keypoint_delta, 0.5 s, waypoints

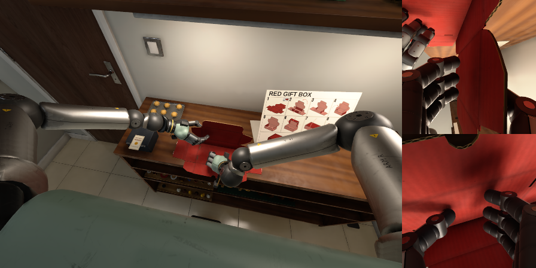R 83 681 322, -8 78 62, -95 -24 18, 34, tips 0 -27 144, 23 27 147, 0 25 146, -23 25 146. L 13 584 408, 88 46 7, 0 -14 99, 23, tips 0 21 145, 23 -20 147, 0 -20 147, -23 -20 147. Base. Head 11 55. Camera 707, 0 82 57, 100 0 0

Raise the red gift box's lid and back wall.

R502508500508504496486498500t500489503i500497500m500500500r500500500 L483525557505486511526442509t500501500i500500500m500500500r500500500 E499499
